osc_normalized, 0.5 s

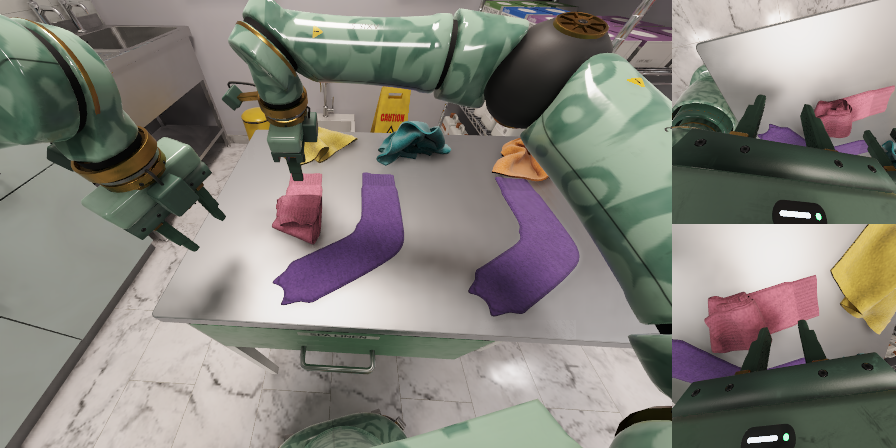R 604 -22 934, 24 -6 -97, 94 -23 24, 37. L 470 138 939, 12 -11 -99, 76 -63 17, 49. Base. Head -12 50. Camera 218 -16 1205, 63 -13 -77, -21 -98 0

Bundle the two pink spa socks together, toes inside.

[0.373, -0.091, -0.185, 0.077, 0.336, -0.042, 0.32, -0.001, -0.003, 0.000, 0.000, 0.000, 0.000, 0.12, 0.000, 0.000, 0.000, 0.000, 0.000]
